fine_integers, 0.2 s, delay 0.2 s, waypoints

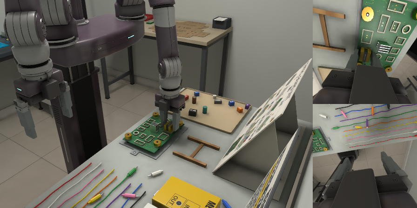R 299 -428 244, 0 1 -100, 0 -100 -1, 94. L 393 -33 44, 0 0 -100, -100 1 0, 39. Base. Camera 833 -739 606, -50 71 -50, 82 57 -2
29905,-42785,24365,-31347,-7,35,9400,39280,-3268,4442,-22095,22279,-51,3942,0,0,0

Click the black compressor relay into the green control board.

29869,-42758,24327,-31420,0,18,9400,39243,-3240,5560,-22167,22194,-31,3997,51,-12,-2
